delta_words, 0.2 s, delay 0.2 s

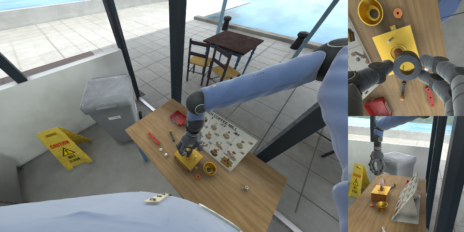R 84 683 317, -1 100 0, -92 -1 -40, 41, tips 0 -32 176, 15 31 178, -15 31 178. Camera 943, 0 77 64, 100 0 0

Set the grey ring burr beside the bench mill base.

R left 27 down 81 near 65 tipnear 1 cw 29 close 15t500512497i500491498m500491498
